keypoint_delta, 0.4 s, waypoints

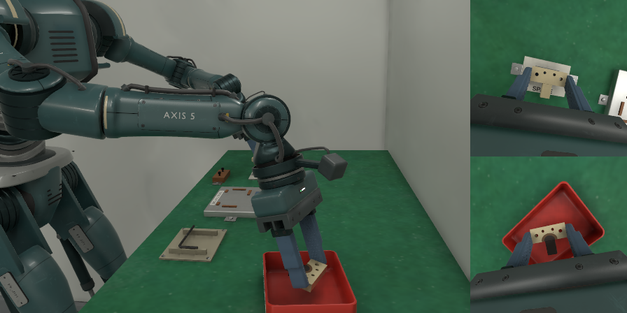R 87 289 554, 25 96 -14, -51 1 -86, 57. L 65 283 1182, 44 90 -9, -19 0 -98, 57. Base. Camera 336, -1 23 97, 100 4 0

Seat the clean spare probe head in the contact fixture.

R499520499495501491505501508 L481468427501501508499501488
